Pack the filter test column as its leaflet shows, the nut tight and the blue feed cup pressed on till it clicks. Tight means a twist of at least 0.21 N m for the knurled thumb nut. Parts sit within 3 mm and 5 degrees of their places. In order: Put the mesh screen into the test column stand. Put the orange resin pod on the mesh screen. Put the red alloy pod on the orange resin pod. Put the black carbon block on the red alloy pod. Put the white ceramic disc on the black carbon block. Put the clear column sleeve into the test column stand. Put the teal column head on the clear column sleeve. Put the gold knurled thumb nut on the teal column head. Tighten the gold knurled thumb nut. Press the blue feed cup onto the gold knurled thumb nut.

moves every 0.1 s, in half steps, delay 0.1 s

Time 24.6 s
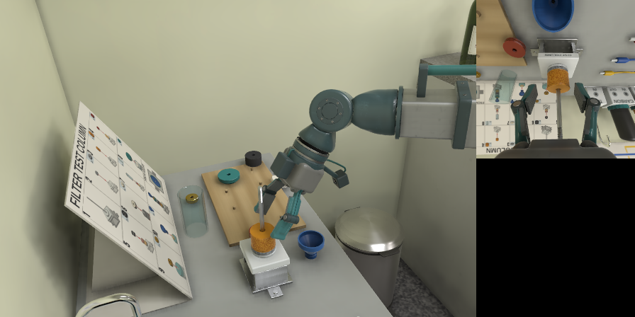C530 R510619397452585480539500408061e561569401

R490526610508454490500
R473558600507452488500
R464576579507454488500
R466578547506462491500
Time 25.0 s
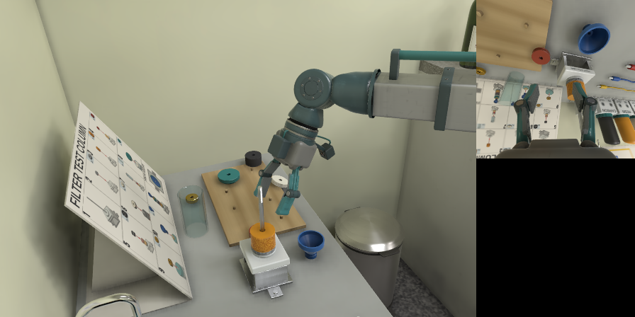C530 R509624414462588472560501420061e551573419

R473566521504472492497
R483540504504484495500
R492520498
hold
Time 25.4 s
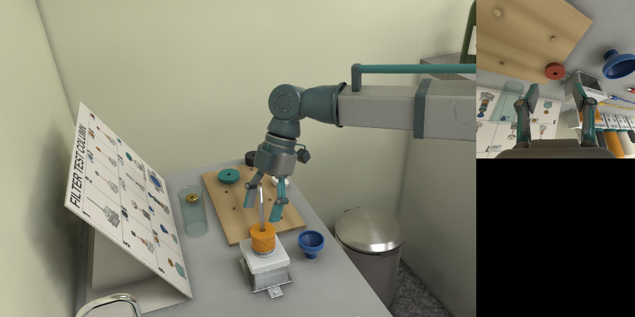C530 R505634418471590469572500431059e543580423

hold
hold
hold
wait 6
R498502501500490500503
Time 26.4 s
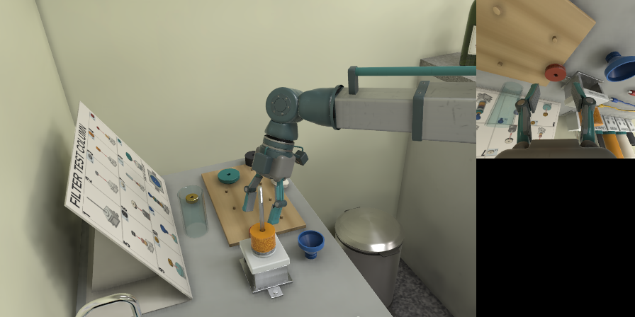C530 R505634418471591470572500431058e543580423

R497506502500480500507
R496514501500468500500
R496522498500462500500
R496534493500466500500
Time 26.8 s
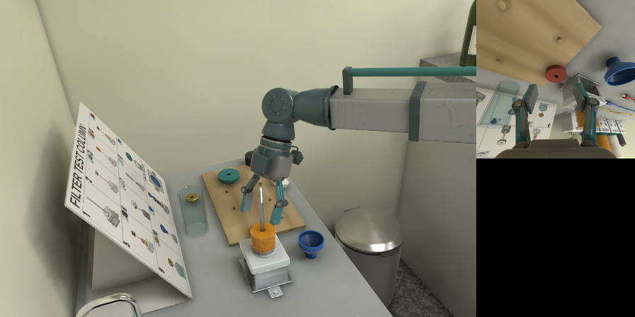C530 R504636418475591466581500442065e540581425

R496542491500472500500
R496540491
R497534492
hold
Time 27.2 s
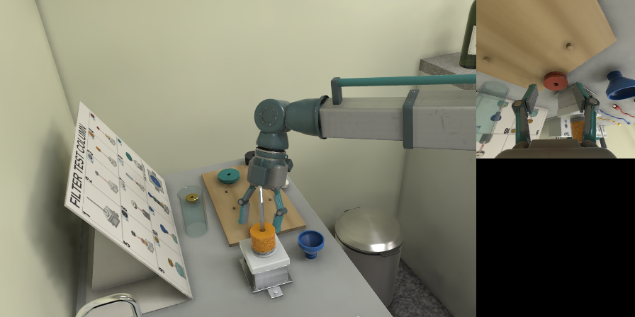C530 R504642416480591463588500452065e537587426

R499510498
hold
R500502500500500500469
R500500500
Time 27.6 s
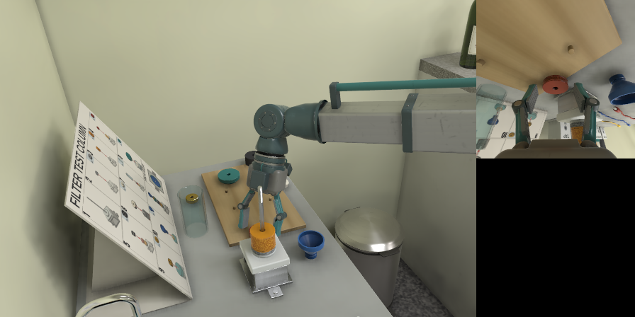C530 R503643416480591463588500452065e537588425

hold
hold
hold
hold
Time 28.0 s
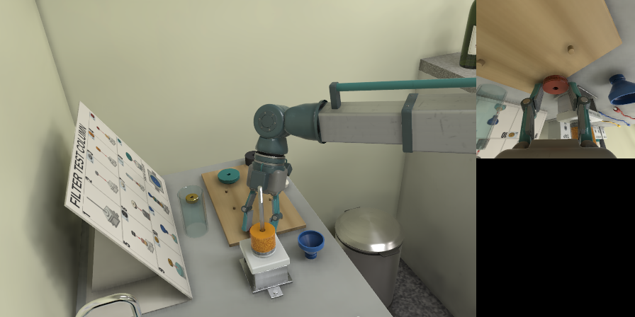C530 R503643416480591463588500452045e537588425

hold
hold
R499476503
R499450503500502500500
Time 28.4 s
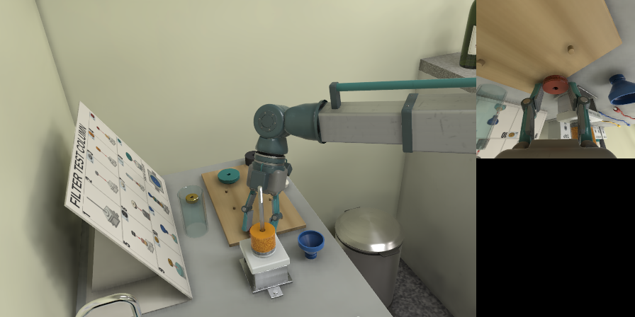C530 R503643416480591463588500452045e537587425

R499414503500512500500
R500390500500526500500
R499376498500538500500
R500370493500544500500
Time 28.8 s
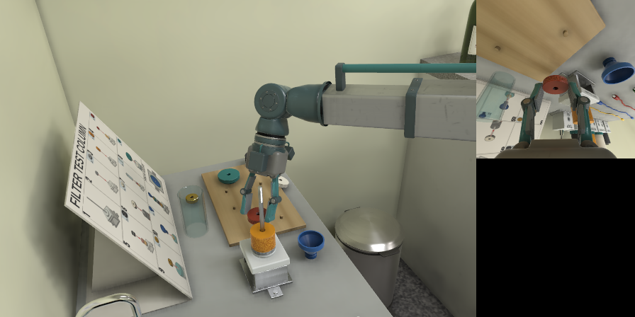C530 R503627416476591466582500443045e539574424

R500370486500548500500
R502370477498548501500
R501374466498548501500
R502378453498548501500
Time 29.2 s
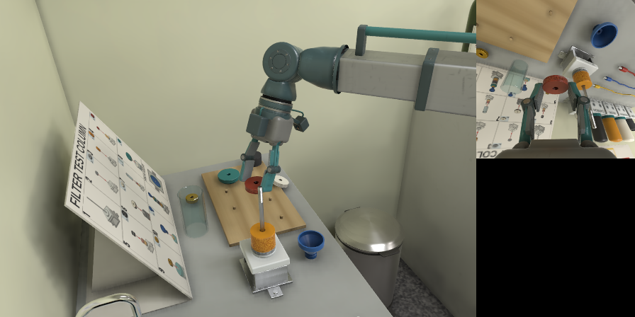C530 R503606413468591473564500423045e544556418

R504390435500548500500
R506406419500548500500
R507438406500544500500
R509468405500540500500
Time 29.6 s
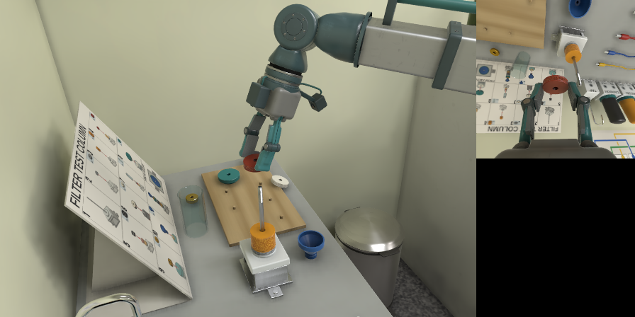C530 R504590402462591483542500409045e548543403

R507498425498530501500
R505512451498520501500
R503514476
hold
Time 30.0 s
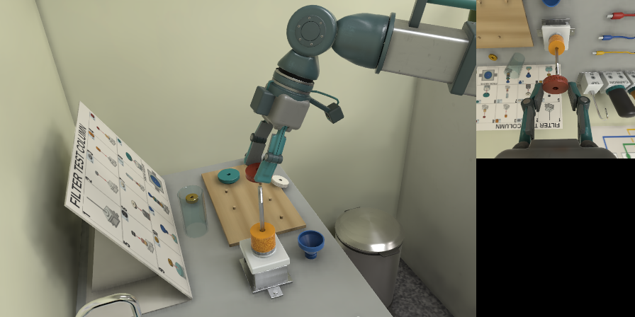C530 R505591392460591488529500404045e551543392

hold
R500502500
hold
hold
hold
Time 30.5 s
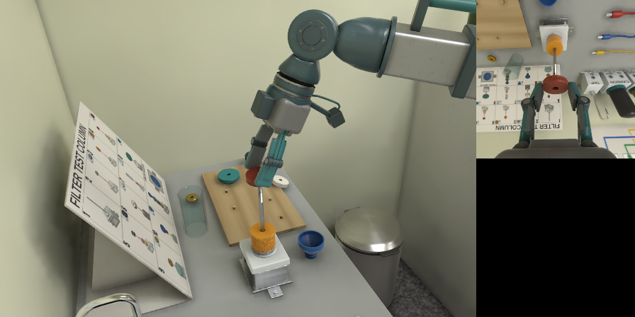C530 R505591392460591488528500404045e551544391

R500508500
R500514500
R500520500
R500522500
R500520500
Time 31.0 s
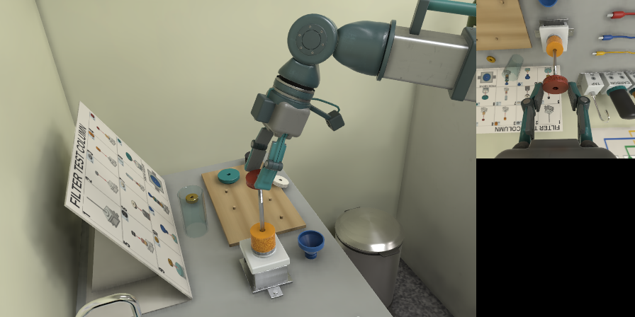C530 R505593392460591488528500404045e551546391

R500518500
R500512500
hold
hold
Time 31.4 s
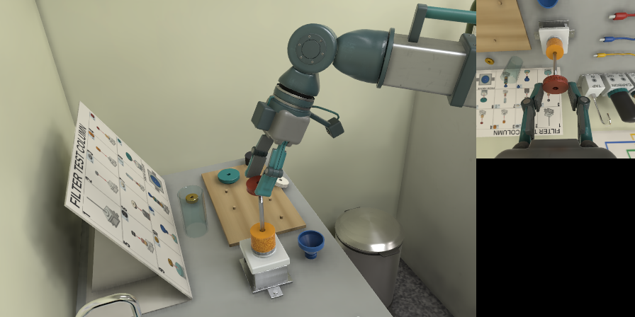C530 R505596392460591488528500404045e551548391

hold
R500522500
R500548500
R500572500
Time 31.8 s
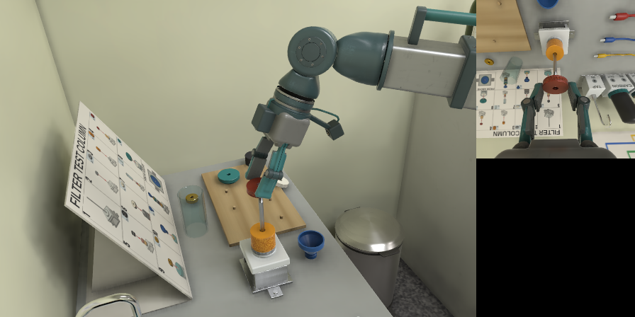C530 R505599392460591488529500404045e551550391

R500584500
R500586500
R500582500
R500566500
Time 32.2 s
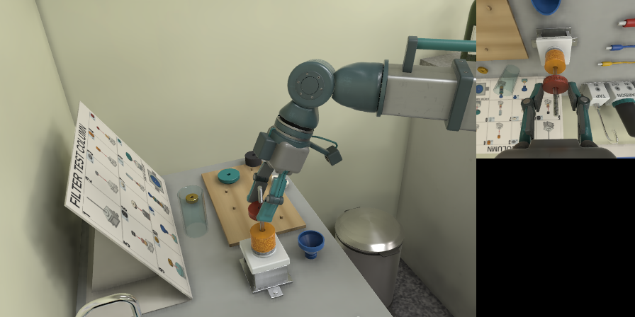C530 R505612392460591488528500404045e552561391

R500548500
R503526501
R500514500502500499521
R500504500
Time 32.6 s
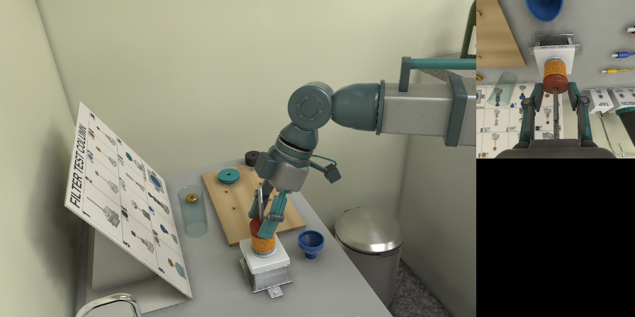C530 R505619392460591488529500404045e552567391

hold
hold
hold
hold
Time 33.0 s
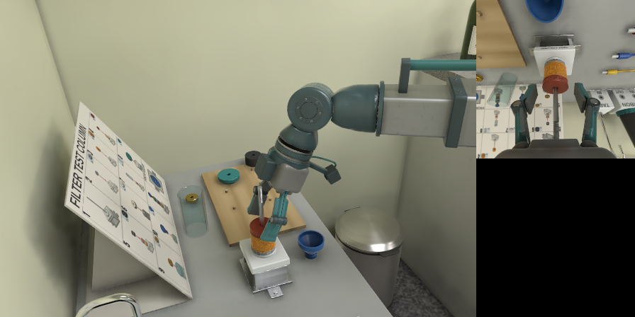C530 R505619392460591488529500404066e551567391

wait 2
R519480514501500497500
R537462533501500494500
R547452567502500489500
R546458597504500485500
